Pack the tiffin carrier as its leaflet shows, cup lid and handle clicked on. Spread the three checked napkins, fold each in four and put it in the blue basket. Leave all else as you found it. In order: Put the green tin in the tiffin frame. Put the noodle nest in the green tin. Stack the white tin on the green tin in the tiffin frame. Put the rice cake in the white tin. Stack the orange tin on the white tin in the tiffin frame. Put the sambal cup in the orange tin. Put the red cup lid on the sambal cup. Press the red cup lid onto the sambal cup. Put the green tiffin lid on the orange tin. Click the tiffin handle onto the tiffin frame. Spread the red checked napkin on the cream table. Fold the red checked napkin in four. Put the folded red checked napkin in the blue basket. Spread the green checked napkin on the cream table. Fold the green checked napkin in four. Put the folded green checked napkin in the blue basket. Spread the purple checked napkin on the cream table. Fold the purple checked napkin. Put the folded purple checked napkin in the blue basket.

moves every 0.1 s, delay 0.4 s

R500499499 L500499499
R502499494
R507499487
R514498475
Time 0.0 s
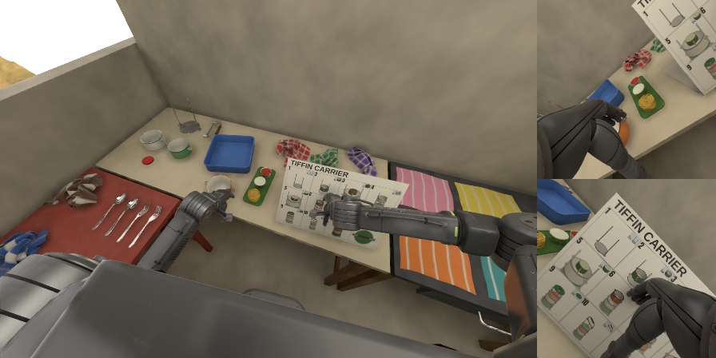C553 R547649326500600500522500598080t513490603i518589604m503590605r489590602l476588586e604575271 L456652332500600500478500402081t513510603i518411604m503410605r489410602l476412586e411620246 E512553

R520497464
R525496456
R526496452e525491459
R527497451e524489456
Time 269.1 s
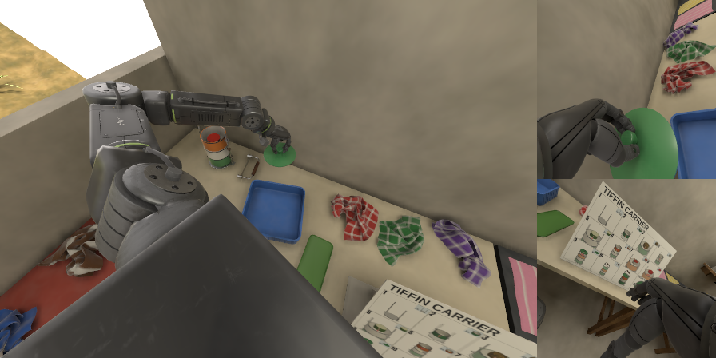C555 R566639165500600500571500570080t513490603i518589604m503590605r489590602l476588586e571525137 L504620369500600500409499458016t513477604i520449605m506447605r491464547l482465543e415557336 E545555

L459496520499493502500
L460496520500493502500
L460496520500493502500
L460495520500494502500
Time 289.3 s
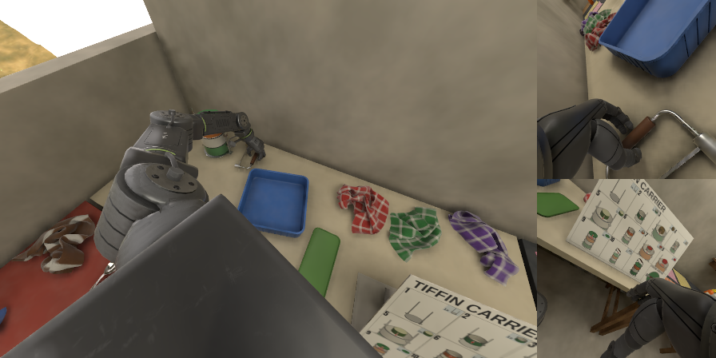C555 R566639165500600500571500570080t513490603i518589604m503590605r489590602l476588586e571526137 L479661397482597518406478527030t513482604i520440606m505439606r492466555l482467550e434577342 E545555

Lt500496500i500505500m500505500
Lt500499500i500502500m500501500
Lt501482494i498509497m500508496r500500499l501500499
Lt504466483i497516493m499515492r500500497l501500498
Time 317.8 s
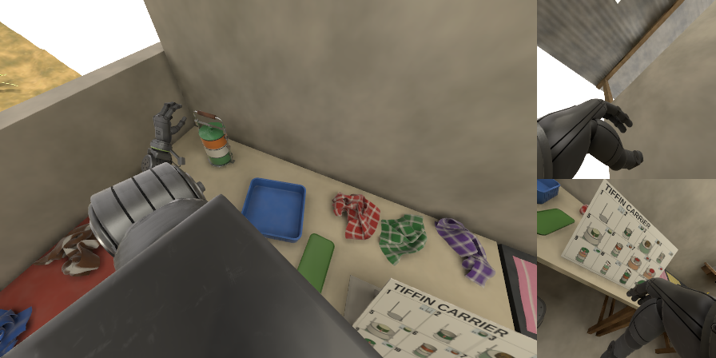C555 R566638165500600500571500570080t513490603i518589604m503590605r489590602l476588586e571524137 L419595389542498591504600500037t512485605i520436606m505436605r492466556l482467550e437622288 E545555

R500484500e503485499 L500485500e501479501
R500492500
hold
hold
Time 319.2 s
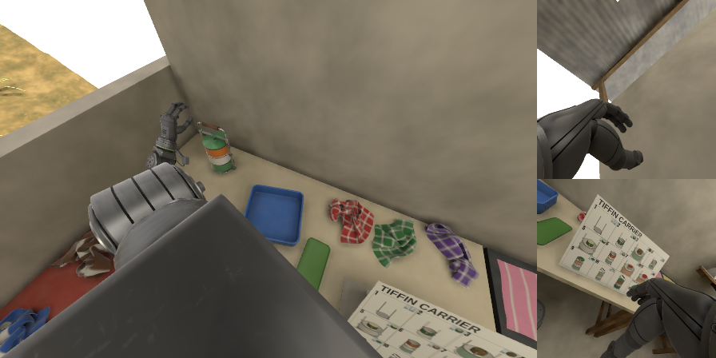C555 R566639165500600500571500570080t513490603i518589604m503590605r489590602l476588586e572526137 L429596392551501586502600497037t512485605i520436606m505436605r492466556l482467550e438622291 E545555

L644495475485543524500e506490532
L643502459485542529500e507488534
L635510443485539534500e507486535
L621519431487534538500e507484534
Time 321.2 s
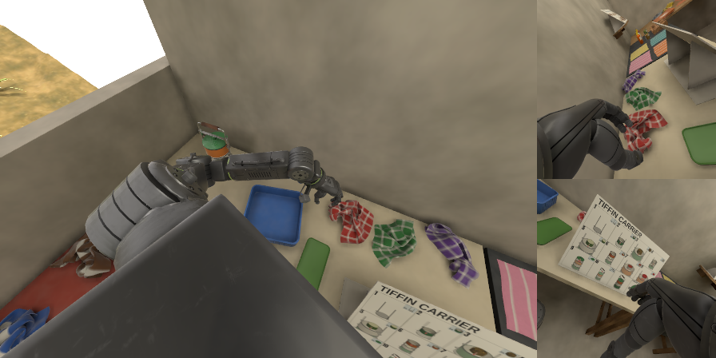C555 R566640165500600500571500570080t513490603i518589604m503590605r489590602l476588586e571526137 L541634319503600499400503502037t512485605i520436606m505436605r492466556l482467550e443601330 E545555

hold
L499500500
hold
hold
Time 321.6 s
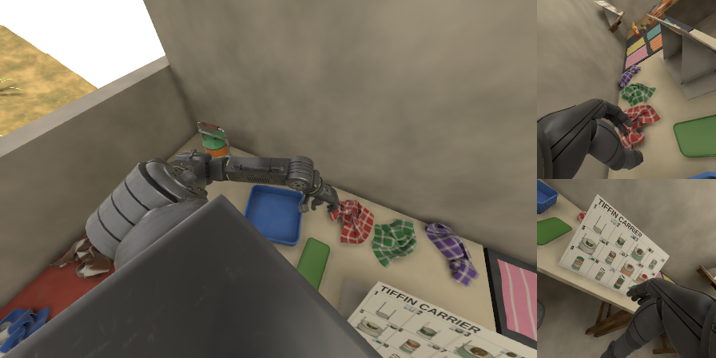C555 R566639165500600500571500570080t513490603i518589604m503590605r489590602l476588586e571525137 L539636317500600500400500500037t512485605i520436606m505436605r492466556l482467550e443600331 E545555

L498500500
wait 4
R503500500500500499500
R510501500499501496500
R521502501497502492500
R533502502496504488500
R546501502494506484500e494506494
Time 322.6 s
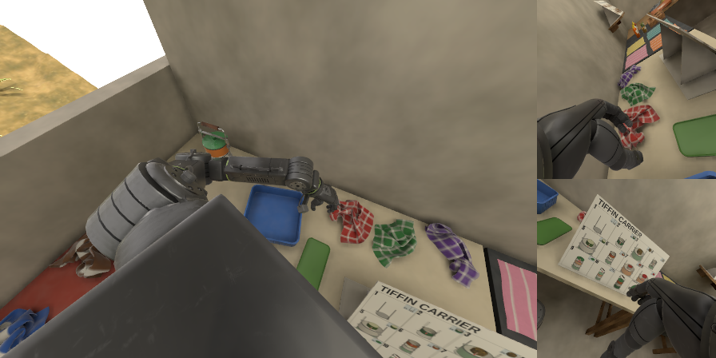C555 R566639165500600500571500570080t513490603i518589604m503590605r489590602l476588586e571525137 L539636317500600500400500500037t512485605i520436606m505436605r492466556l482467550e442600331 E545555

R556500501492508482500e492508492
R565497500490510480500e490510491
R570493499488512479500e491513491
R573487497487515480500e490515491
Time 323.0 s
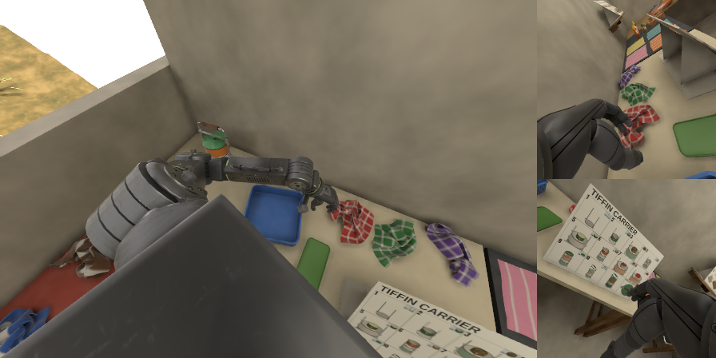C555 R577640165511599496573494568080t513490603i518589604m503590605r489590602l476588586e570527136 L539636317500600500400500500037t512485605i520436606m505436605r492466556l482467550e442600331 E545555

R572482496486518482500e491517491
R568479495486520486500e490520490
R562476496487520491500e489523490
R553474499489520498500e490524491
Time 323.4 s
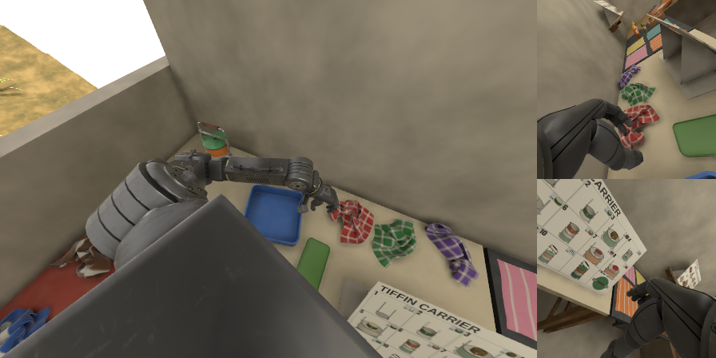C555 R600639164532593481579485559080t513490603i518589604m503590605r489590602l476588586e567531133 L539636317500600500400500500037t512485605i520436606m505436605r492466556l482467550e442600331 E545555

R544473504493519504500e491526492
R534473511497515509500e493528494 L498499500
R525472519502510514500e494527495
R517471526506505517500e496525496
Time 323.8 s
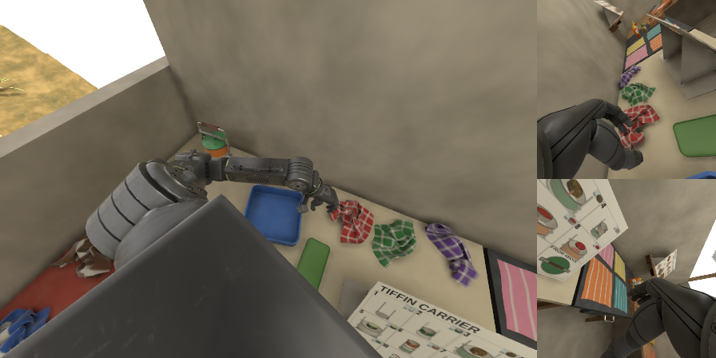C555 R622631162535584459589483542080t513490603i518589604m503590605r489590602l476588586e563538130 L539637317500600500400500500037t512485605i520436606m505436605r492466556l482467550e442600331 E545555

R510468533511499519500e497526497
R504466539514492519500e497525498
R499462543517486517500e498525500
R495459544518482514500e499524501
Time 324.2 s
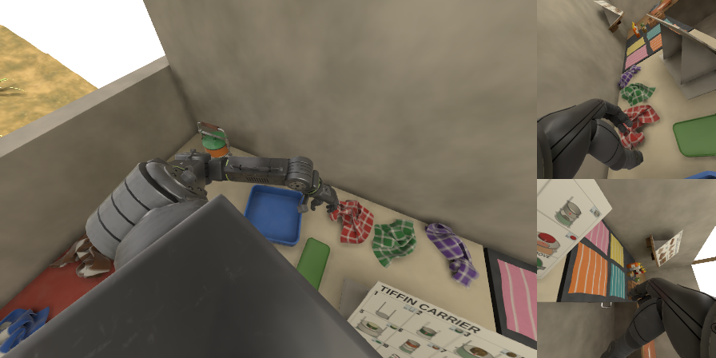C555 R632622167517588455596496529080t513490603i518589604m503590605r489590602l476588586e561546128 L539636317500600500400500500037t512485605i520436606m505436605r492466556l482467550e442600331 E545555

R492457543519480511500e499522501
R491457539518479508500e501519502
R490459534517479505500e501516502
R490464528515481503500e502513502
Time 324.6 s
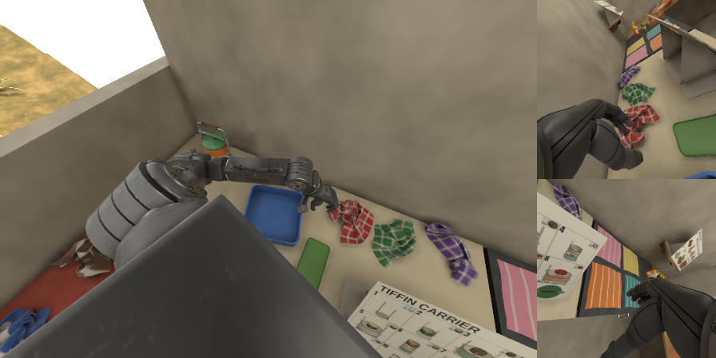C555 R633611181503596472591509540080t513490603i518589604m503590605r489590602l476588586e561555128 L539636317500600500400500500037t512485605i520436606m505436605r492466556l482467550e442600331 E545555

R490470522513485501500e501510502
R492477516509489501500e501508501
R494486509506493500500e500504501
R496493504
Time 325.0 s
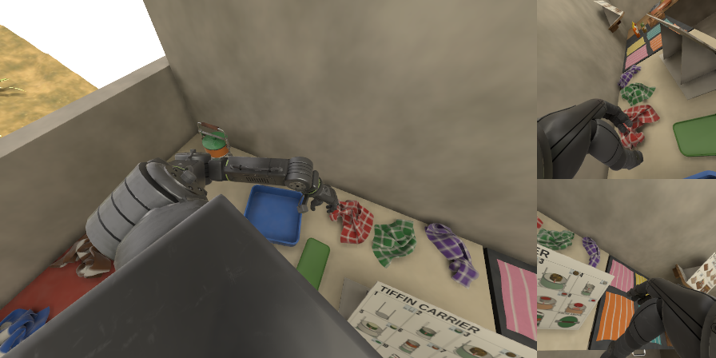C555 R630597193500600491578506562080t513490603i518589604m503590605r489590602l476588586e561560129 L539636317500600500400500500037t512485605i520436606m505436605r492466556l482467550e442600331 E545555

hold
hold
hold
hold
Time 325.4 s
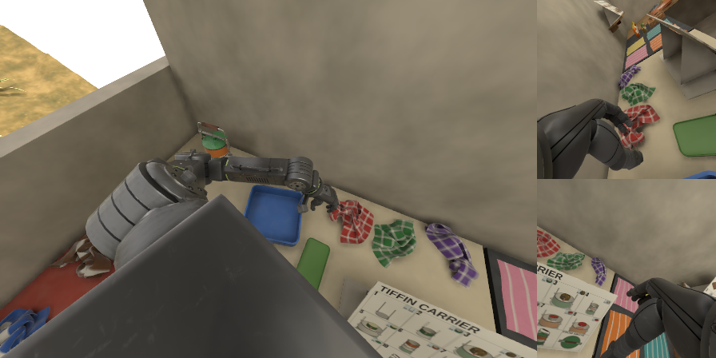C555 R628592198500600500571500570080t513490603i518589604m503590605r489590602l476588586e561562129 L539636317500600500400500500037t512485605i520436606m505436605r492466556l482467550e442600331 E545555

hold
hold
R498499499
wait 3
B501499501
B505492509
B512480521
B520468534
B527458544
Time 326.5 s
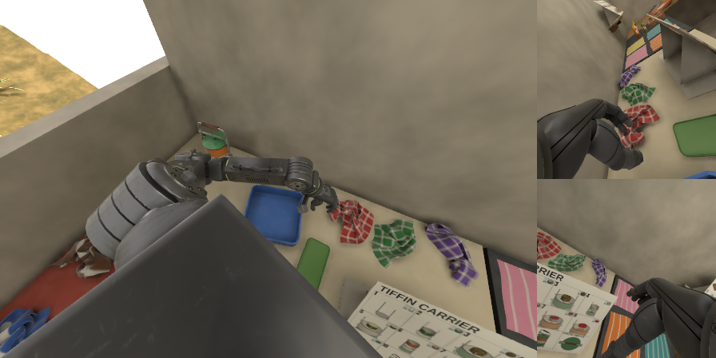C555 R628591198500600500571500570080t513490603i518589604m503590605r489590602l476588586e561562129 L539636317500600500400500500037t512485605i520436606m505436605r492466556l482467550e442600331 E545555

B531452551
B533449554
B533450553
B530454549
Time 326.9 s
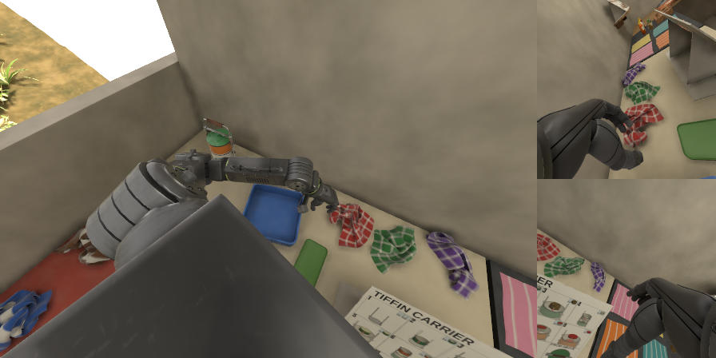C555 R629591197501600500571500570080t513490603i518589604m503590605r489590602l476588586e563563129 L540636317501600500400501500037t512485605i520436606m505436605r492466556l482467550e445601330 E545555

B525462542
B518471532
B511483519
hold
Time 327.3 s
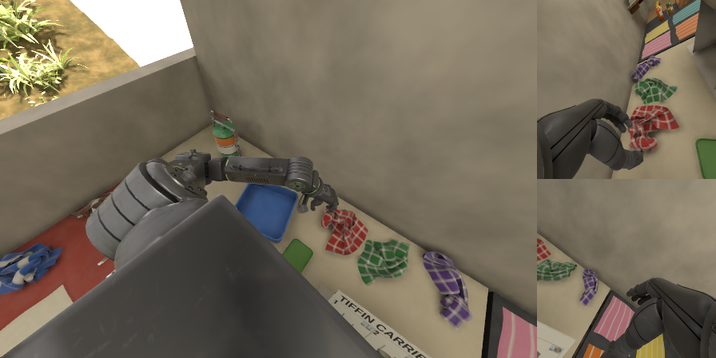C555 R628592198500600500571500570080t513490603i518589604m503590605r489590602l476588586e560562130 L538636317500600500400500500037t512485605i520436606m505436605r492466556l482467550e441600331 E545555

hold
hold
hold
hold
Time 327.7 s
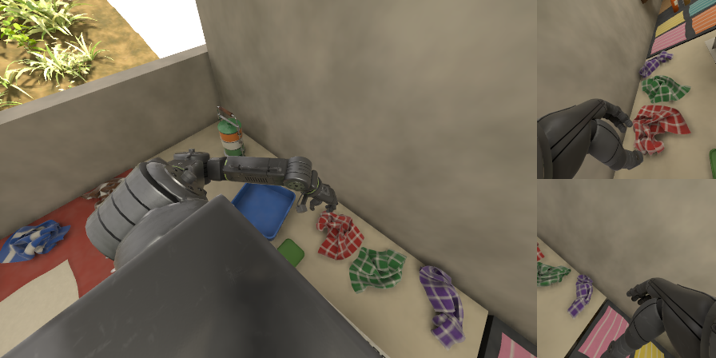C555 R627592198500600500571500570080t513490603i518589604m503590605r489590602l476588586e559562129 L537636317500600500400500500037t512485605i520436606m505436605r492466556l482467550e439600331 E545555

hold
hold
hold
hold
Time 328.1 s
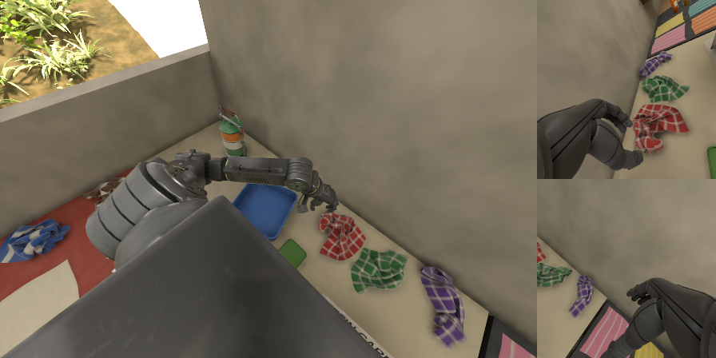C555 R628591198500600500571500570080t513490603i518589604m503590605r489590602l476588586e562562129 L539636317500600500400500500037t512485605i520436606m505436605r492466556l482467550e443600330 E545555

hold
hold
hold
hold
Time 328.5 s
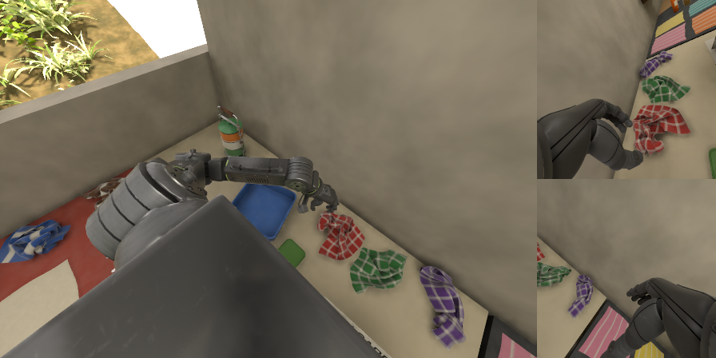C555 R628592198500600500571500570080t513490603i518589604m503590605r489590602l476588586e561562129 L539636317500600500400500500037t512485605i520436606m505436605r492466556l482467550e442600331 E545555

E495500
E474502
E442506
E408510
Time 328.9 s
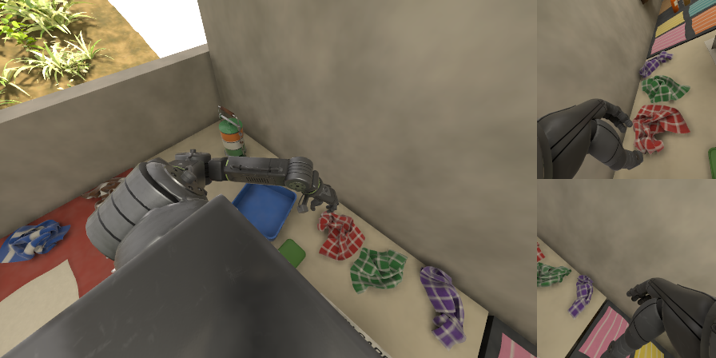C555 R628592198500600500571500570080t513490603i518589604m503590605r489590602l476588586e561562129 L539637317500600500400500500037t512485605i520436606m505436605r492466556l482467550e442600331 E545555

E383513
E374514
E383513
E408510
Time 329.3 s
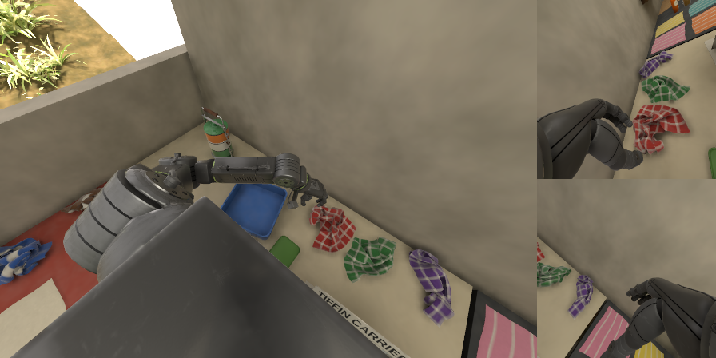C556 R633591224500600500556500583080t513490603i518589604m503590605r489590602l476588586e580562144 L522636324500600500402500481037t512485605i520436606m505436605r492466556l482467550e425600319 E534556

E444506
hold
hold
hold
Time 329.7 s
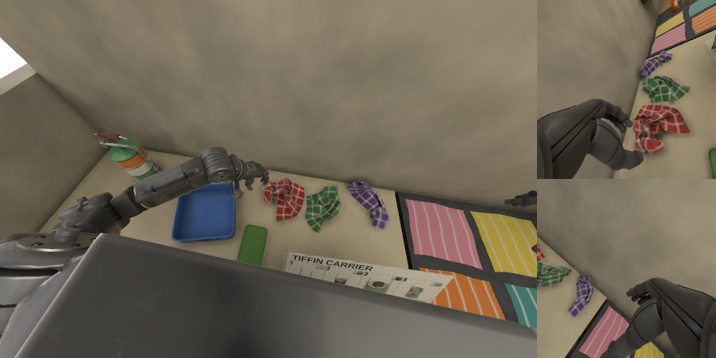C559 R621590293500600500510500600080t513490603i518589604m503590605r489590602l476588586e613561197 L476635327500600500423500436037t512485605i520436606m505436605r492466556l482467550e392599276 E505559

hold
hold
hold
hold
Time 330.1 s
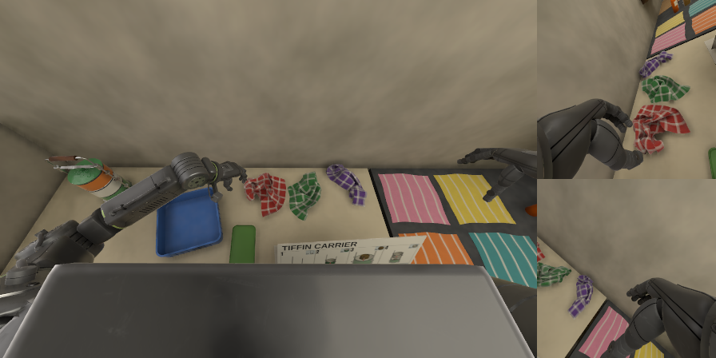C560 R615590304500600500501500600080t513490603i518589604m503590605r489590602l476588586e616561208 L467635325500600500429500429037t512485605i520436606m505436605r492466556l482467550e389599266 E500560

Rr500498500
Ri501500500m501500500r500479500l501492504
Ri502500500r501454487l503466504
Rm502500500r502450465l506448486
Rr502467455l505456465
Rr501490469l503479463
Rr501499486l500497479
Rl500500493
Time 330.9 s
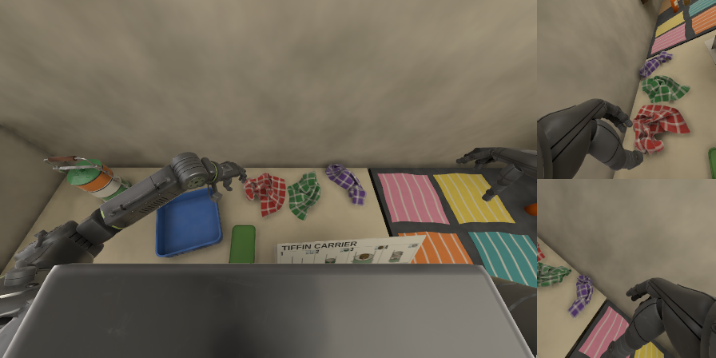C560 R615590304500600500501500600080t513490603i519589604m504590605r490545589l479553589e616561208 L467635325500600500429500429037t512485605i520436606m505436605r492466556l482467550e389599266 E500560

Rr500499497
R499499501500499500500l500500497
R498500507499496499500
R496500515499493498500l500500498
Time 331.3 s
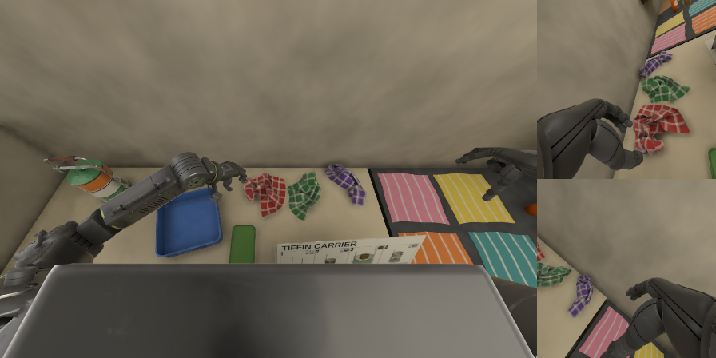C560 R615590304500600500501500600080t513489603i520589604m505590605r492534557l482533553e616561208 L467635325500600500429500429037t512485605i520436606m505436605r492466556l482467550e389599266 E500560

R492502526498488497500
R488504536497484496500e516479540
R482507545497480495500e516477553
R474511554496477495500e515476564
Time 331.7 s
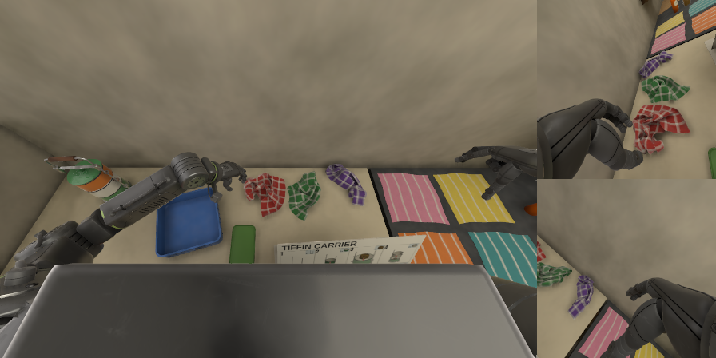C560 R614590307501600499497501600080t513489603i520589604m505590605r492534555l482533551e617560211 L467635325500600500429500429037t512485605i520436606m505436605r492466556l482467550e389599267 E500560

R464516561497474496500
R452523565497471496500
R440531567497469497500
R428538566497468498500
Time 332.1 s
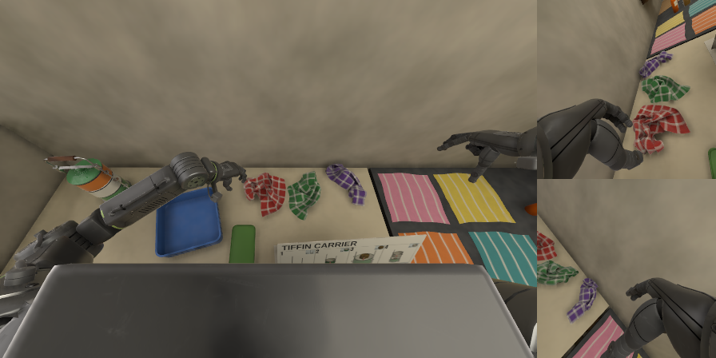C560 R610592321506600496476505597080t513489603i520589604m505590605r492534555l482532550e623553227 L467635325500600500429500429037t512485605i520436606m505436605r492466556l482467550e389599266 E500560

R415545562498468500500
R404551554499468501500
R396554544500469503500
R391555533500471504500
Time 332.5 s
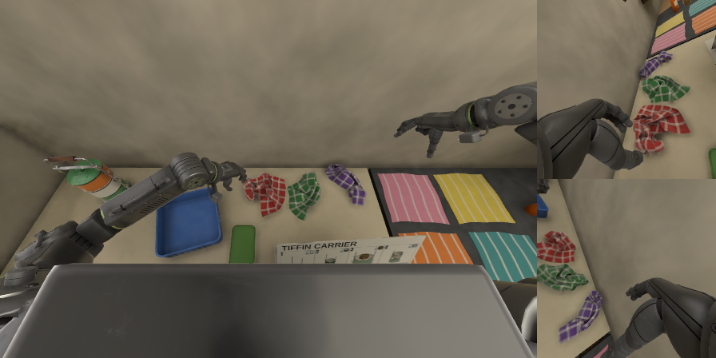C560 R592602343511599494445511583080t513489603i520589604m505590605r492534555l482532550e622549256 L467635325500600500429500429037t512485605i520436606m505436605r492466556l482467550e389599266 E500560

R389554522501473505500e440532567
R392551511501476506500e438532556
R399545502502479507500e441530543
R410539496502482507500e445529533
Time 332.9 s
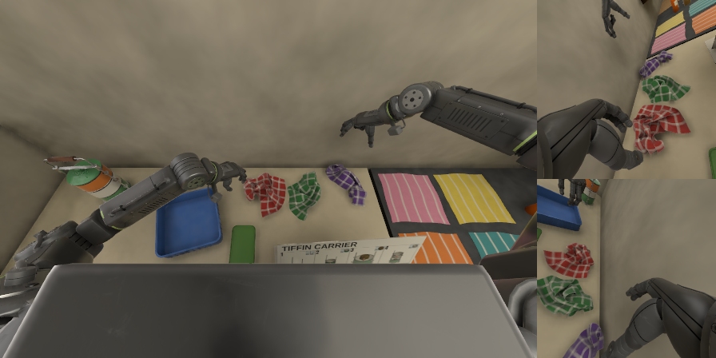C560 R560619360511599496419511558080t513489603i520589604m505590605r492534555l482532550e608555285 L467635324500600500429500429037t512485605i520436606m505436605r492466556l482467550e389599265 E500560

R423531492502485506500e452526523
R440524491502489505500e461521516
R458515491501492504500e472515510
R476508494
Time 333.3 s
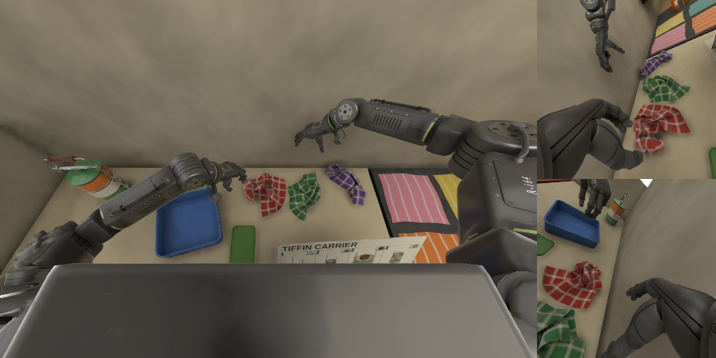C560 R526636363505600498406505535080t513489603i520589604m505590605r492534555l482532550e589565302 L467635324500600500429500429037t512485605i520436606m505436605r492466556l482467550e389599265 E500560

hold
hold
hold
hold
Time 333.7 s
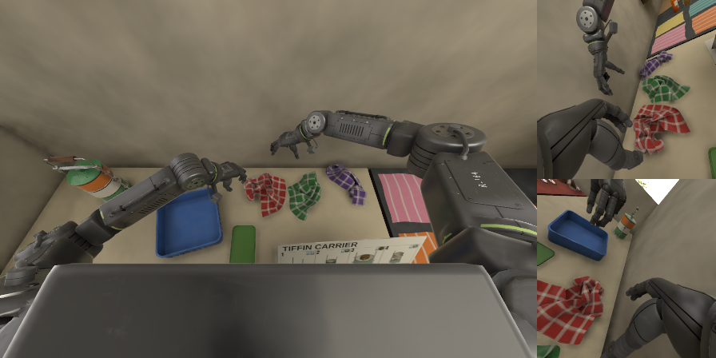C560 R509642361500600500403501524080t513489603i520589604m505590605r492534555l482532550e579571306 L467635324500600500429500429037t512485605i520436606m505436605r492466556l482467550e390599265 E500560

hold
hold
R501499499
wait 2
R501501499 L500502499
R501508499e499510500 L500508499e501509501
R500517499e499519500 L500518499e501518501
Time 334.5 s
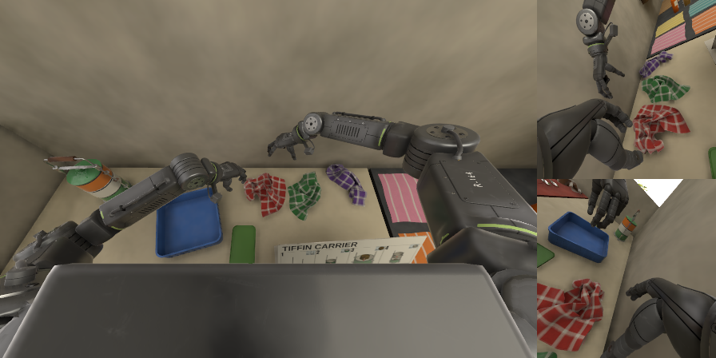C560 R509643361500600500403500524080t513489603i520589604m505590605r492534555l482532550e578571306 L467635324500600500429500429037t512485605i520436606m505436605r492466556l482467550e389599265 E500560

R500526498e499526500 L501525499e501526501
R500528499e498529500 L501528499e501528501
R501526499e499527500 L501526499e501527501
R501519499e500522500 L500519499e500522502
L500510498
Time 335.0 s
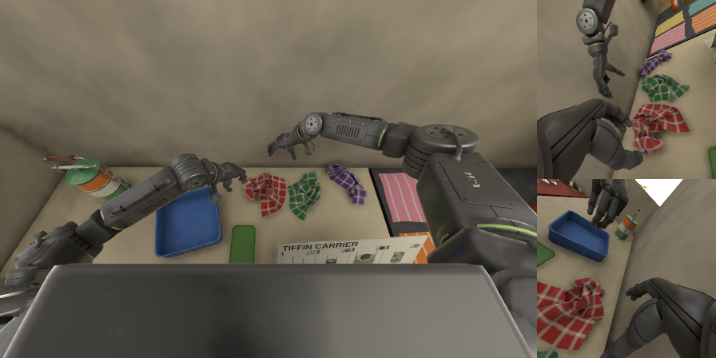C560 R509643361500600500403500524080t513489603i520589604m505590605r492534555l482532550e578572306 L467636324500600500429500429037t512485605i520436606m505436605r492466556l482467550e389600265 E500560

hold
hold
hold
R499503499t500504501i500493501m500496500 L504504499500499500500t500502500i499498500m500498501
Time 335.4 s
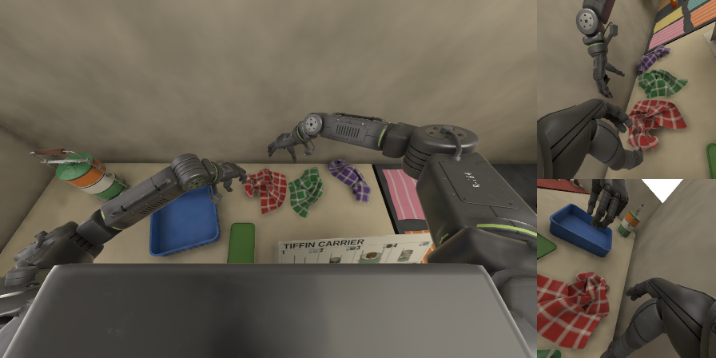C560 R509643360500600500403500524080t513489603i520589604m505590605r492534555l482532550e578571306 L467635324500600500429500429037t512485605i520436606m505436605r492466556l482467550e389599265 E500560

R499507499t500510501i500487501m500490500 L508510499500498500500
R499513499t500511501i500486501m500488500 L514517498500496500500m500498500
R499517499t500513500i500488500m500488500 L519522497500495500500
R499520500t500512500i500489500m500488500 L522525496500494500500
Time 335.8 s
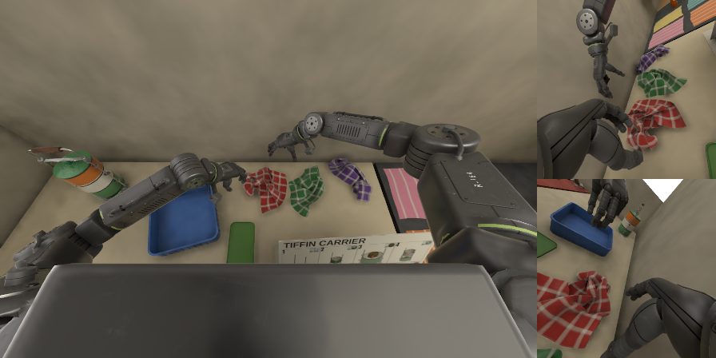C560 R509643361500600500403500524080t513490603i520587605m505589605r492534555l482532550e578571306 L467635324500600500429500429037t512486605i520436606m505436605r492466556l482467550e389599265 E500560

R499520500t500512500i500496500m500488500 L523527496500493500500
R499521500t500506500i500496500m500495500 L523527496500493500500
R499520500t499500500i501500500 L523527497501493500500
R498521500t500510499i500493499m500496499l501501499 L523527497501494500500
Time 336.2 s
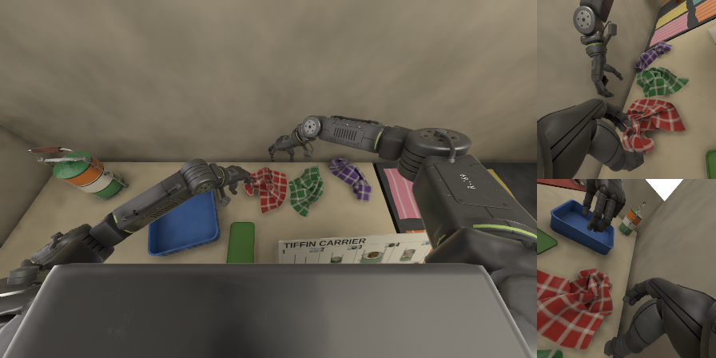C560 R508649361500600500403500524050t513507605i520569606m505572605r492534555l482532550e576574306 L474643324500600500434500425040t512487605i519434606m505434605r492466556l482467550e395605265 E500560

R498521500t500501500i500498500m500497500l501500500 L523527497501494500500
R499521500t501509499i499495499m500495499 L522527496500494500500
R498521500t500497500i500502500m500500501 L522527496500493500500
R499520500m500501500 L522527497500493500500
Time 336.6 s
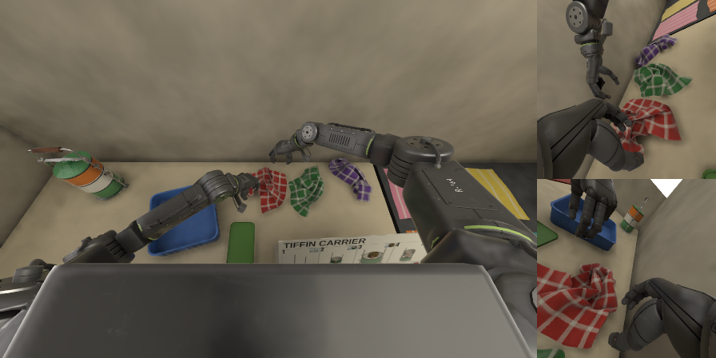C560 R508655361500600500403500524042t512512605i520566605m505568605r492534555l482533550e572579305 L480651323500600500439500421040t512487605i519434606m505434605r492466556l482467550e403611263 E500560

R498520499 L522526497501494501500
R499517500 L519522497501495501500
R499514499 L515517497501496500500
L509510497
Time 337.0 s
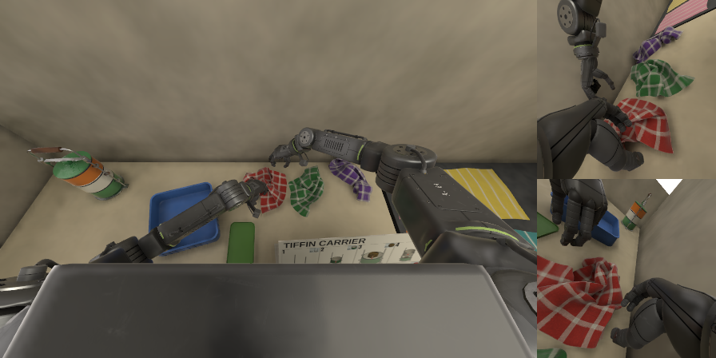C560 R507662362500600499403500524037t513515604i520565605m505565605r492534555l482532550e568585304 L488661322500600499445500416040t512487605i519434606m505434605r492466556l482467550e412617261 E500560

hold
L501501499
hold
hold
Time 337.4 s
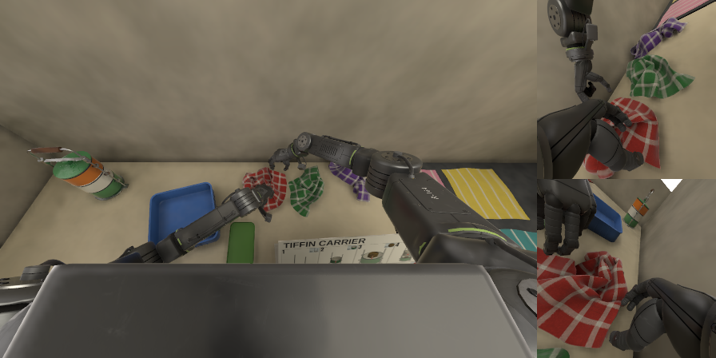C560 R507668362500600500403500524040t513513604i520566605m505566605r492534555l482532550e564588304 L493667322500600500450500414040t512487605i519434606m505434605r492466556l482467550e419620259 E500560

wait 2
L500503500
L499507500
L499512501
L499516501499499500500
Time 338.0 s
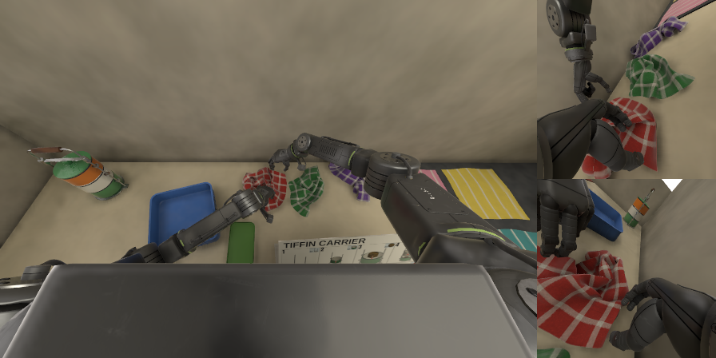C560 R507668362500600500403500524040t512513604i520566605m505566605r492534555l482532550e564588304 L494668322500600500450500413040t512487605i519434606m505434605r492466556l482467550e419620259 E500560

L499519501
L499519501
L499516501
L499513501
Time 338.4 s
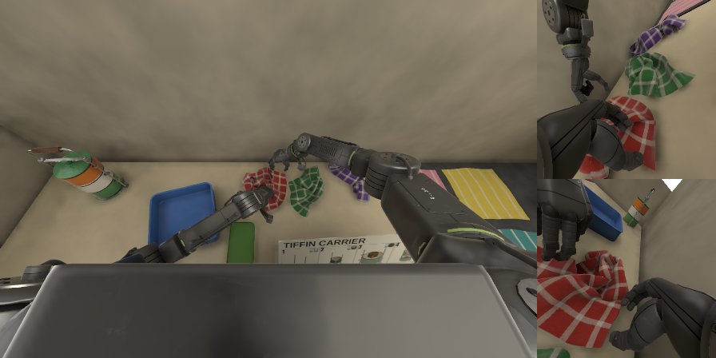C560 R507668362500600500403500524040t512513604i520566605m505566605r492534555l482532550e564588304 L493671322500600500450500413040t512487605i519434606m505434605r492466556l482467550e420621258 E500560

hold
hold
hold
hold
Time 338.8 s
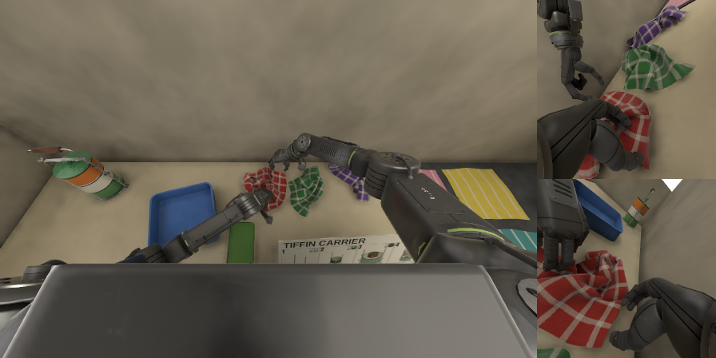C560 R507668362500600500403500524040t512513604i520566605m505566605r492534555l482532550e564588304 L493677323500600499451499413040t512487605i519434606m505434605r492466556l482467550e422621258 E500560

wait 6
L500500499
L500501499
L500502499
L500503499
L500503499
L500504499
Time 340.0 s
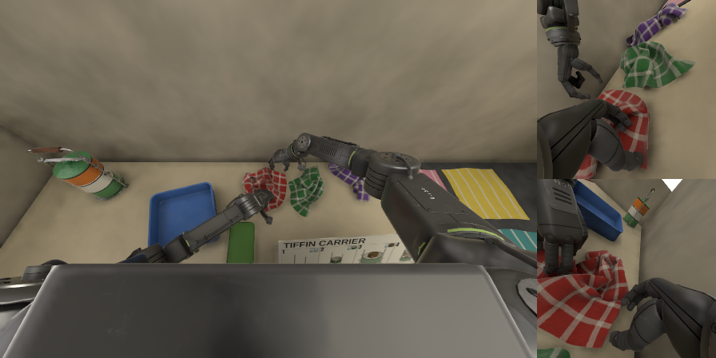C560 R507668362500600500403500524040t512513604i520566605m505566605r492534555l482532550e564588304 L493678323500600499451500413040t512487605i519434606m505434605r492466556l482467550e422621258 E500560

L500504499
L500504499501501500500
L500503499
L500504499i501500500
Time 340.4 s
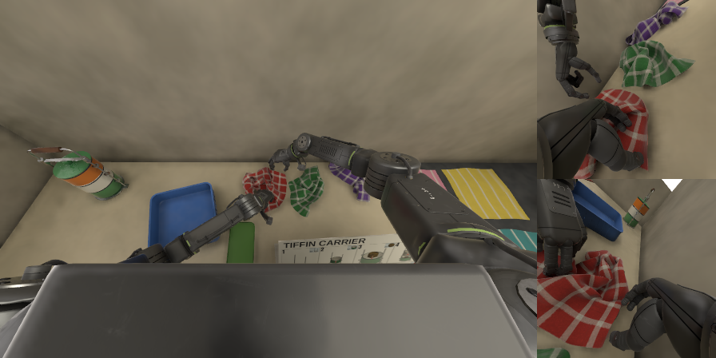C560 R507668362500600500403500524040t512513604i520566605m505566605r492534555l482532550e564588304 L493679323500600499451500413040t512487605i519434606m505434605r492466556l482467550e422621258 E500560

L500499499500500500500
hold
Lt501499500
hold
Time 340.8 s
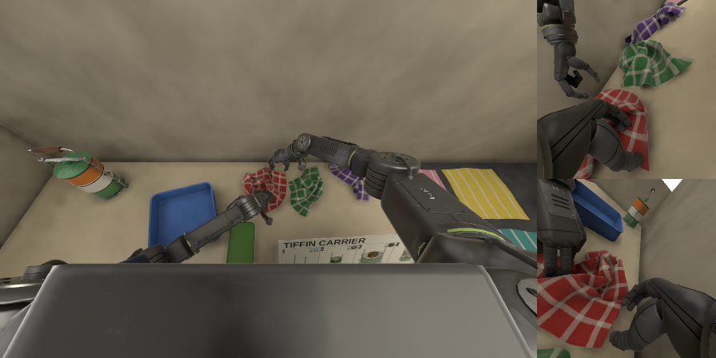C560 R507668362500600500403500524040t512513604i520566605m505566605r492534555l482532550e564588304 L493680324500600500450500413041t512488605i520435606m505434605r492466556l482467550e423621259 E500560

hold
hold
L500500499
L500501499
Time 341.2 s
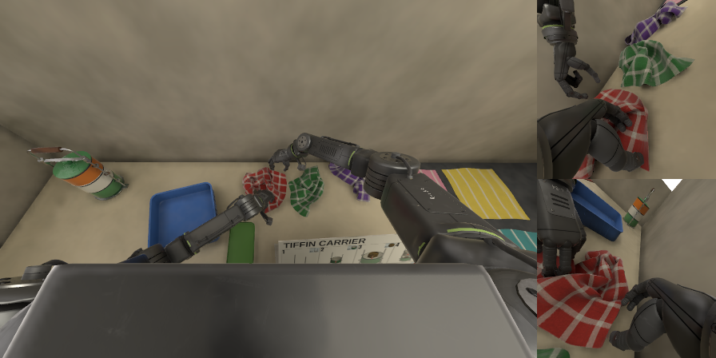C560 R507668362500600500403500524040t512513604i520566605m505566605r492534555l482532550e564588303 L493680323500600500450500413040t513487605i520435606m505434605r492466556l482467550e422621258 E500560

L500502499
hold
L499502499t499500500
hold
Lt500497500i499502500m500501500
Lt501485498i499508499m500507499r500500498l501500499
Lt502473493i499514498m500513497l501500498
Lt503470490i499516496m500515495r500500497
L500502499t502480493i499512497m500511497l501500498
Lt500497500i500505499m500504500r500500498l501500498
